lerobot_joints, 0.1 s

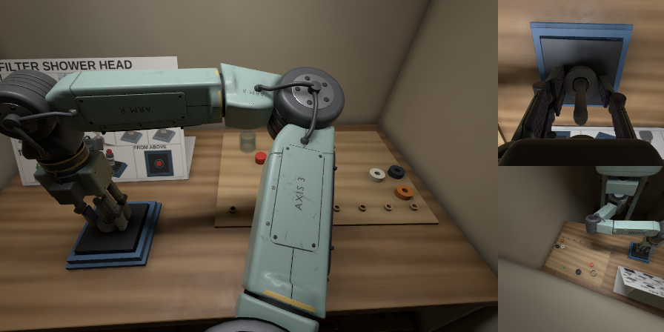R joints 23 110 -75 118 -66 93 98, 525 261 66, 0 0 -100, -2 100 0, 46. Torso joints 590. Base. Head -3 43. Camera 238 -4 464, 72 -4 -69, -5 -100 0
{"j1.pos": 22.8, "j2.pos": 109.8, "j3.pos": -75.1, "j4.pos": 118.3, "j5.pos": -65.6, "j6.pos": 92.9, "j7.pos": 97.6, "grip.pos": 38, "t1.pos": 589.8, "forward.pos": 0.0, "left.pos": 0.0, "turn_left.pos": 0.0, "pan.pos": -2.9, "tilt.pos": 43.5}

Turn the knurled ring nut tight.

{"j1.pos": 22.9, "j2.pos": 110.0, "j3.pos": -75.2, "j4.pos": 118.3, "j5.pos": -65.5, "j6.pos": 92.8, "j7.pos": 98.7, "grip.pos": 31, "t1.pos": 589.8, "forward.pos": 0.0, "left.pos": 0.0, "turn_left.pos": 0.0, "pan.pos": -2.8, "tilt.pos": 43.4}
